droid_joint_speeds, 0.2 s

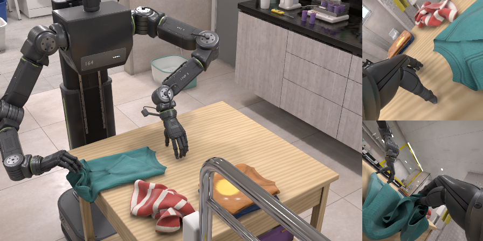R joints 1 37 2 80 136 -66 -102, 491 -281 878, 50 70 -52, 24 46 85, 0, tips 13 35 105, 21 43 106, 4 45 106, -10 38 102, -23 40 91. L joints 80 32 -110 106 33 -64 91, 521 68 836, 2 0 -100, -100 9 -2, 80, tips 13 7 104, 18 -86 105, 3 -85 105, -11 -86 103, -23 -85 87. Torso joints 719. Base. Camera 1723 -670 1776, -73 47 -50, 54 84 -1

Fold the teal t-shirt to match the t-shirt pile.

[0.11, -0.22, 0.00, -0.41, 0.11, -0.28, -0.19, 1.00, 0.000, 0.000, 0.000, 0.000, 0.000, 0.000, 0.000, 0.000, 0.000, 0.000, 0.000, 0.000, 0.000, 0.000, 0.000, 0.01, 0.15, 0.00, 0.07, -0.02, 0.04, -0.04, 0.01, 0.000, 0.000, 0.000, 0.000, 0.000, 0.000, 0.000, 0.000, 0.000, 0.000, 0.000, 0.000, 0.000, 0.000, 0.000, 0.000, 0.000, 0.000, 0.00]
